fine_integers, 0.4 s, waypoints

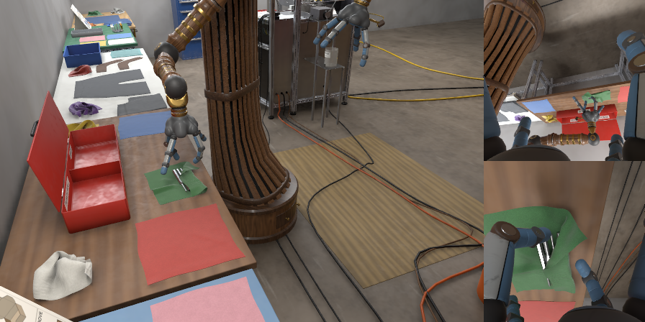R 153 -778 907, 4 -2 -100, 99 12 4, 64, tips 0 -42 179, 146 0 157, 0 42 179, -146 0 158. L 561 -263 1240, -29 -18 -94, 94 -22 -25, 195, tips 0 110 179, 146 0 157, 0 -110 179, -146 0 157. Base. Camera 984 -1693 1599, -46 73 -51, 86 51 -3
15324,-77773,90687,20491,23187,157,6372,0,-4181,17890,14604,-6,15749,-10,4151,17862,-14601,-8,15752,56059,-26296,124049,-23628,-19340,5377,19540,0,10972,17887,14599,-4,15738,2,-10979,17881,-14596,-4,15740,0,0,0

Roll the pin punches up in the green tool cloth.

15276,-78617,91122,17104,25565,199,7416,0,-4716,17890,14645,-6,15718,-10,4681,17863,-14642,-9,15721,56051,-26291,124056,-23635,-19342,5373,19540,0,10965,17888,14566,-5,15824,0,-10979,17881,-14599,-4,15737,-1,1,0
